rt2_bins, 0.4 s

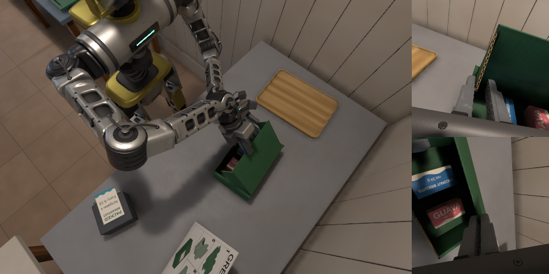R 532 -17 202, 62 -3 -79, 79 1 62, 4. L 511 114 126, 96 9 -26, 11 -99 5, 17. Base. Camera 578 -300 926, -24 30 -92, 79 62 0

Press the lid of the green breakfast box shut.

0 128 128 127 128 129 129 255 74 125 142 128 128 128 215 128 128 128
